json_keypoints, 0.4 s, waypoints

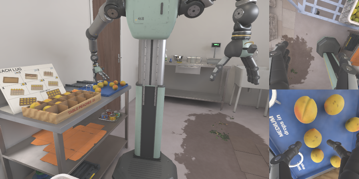R -329 -524 75, 8 23 -97, 31 92 24, 67, tips 0 -43 145, 23 102 129, 0 41 146, -23 102 129. L 431 365 304, 0 0 -100, 0 -100 0, 126, tips 0 76 145, 23 -74 147, 0 -74 147, -23 -74 147. Base. Camera 1098 89 421, -95 -17 -27, -18 98 2
{"right": {"points": [-337.7, -551.3, 191.5, -342.0, -563.6, 64.5, -315.2, -483.7, 85.6], "thumb": [0.0, -43.0, 145.1], "index": [23.0, 102.2, 129.1], "middle": [0.0, 41.5, 146.3], "ring": [-23.0, 102.5, 129.1]}, "left": {"points": [430.8, 364.9, 423.8, 430.6, 291.7, 303.9, 430.6, 437.8, 303.8], "thumb": [0.0, 75.7, 144.9], "index": [23.0, -74.1, 146.5], "middle": [0.0, -74.1, 146.5], "ring": [-23.0, -74.1, 146.5]}, "base": [0.0, 0.0, 0.000]}

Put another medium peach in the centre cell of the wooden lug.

{"right": {"points": [-336.4, -546.8, 161.7, -337.5, -549.4, 37.3, -317.3, -489.3, 53.0], "thumb": [0.0, -30.8, 145.1], "index": [23.0, 101.8, 129.9], "middle": [0.0, 29.0, 146.3], "ring": [-23.0, 101.8, 129.9]}, "left": {"points": [430.4, 365.0, 423.9, 430.3, 291.8, 304.0, 430.3, 437.9, 303.8]}, "base": [0.1, 0.1, 0.000]}
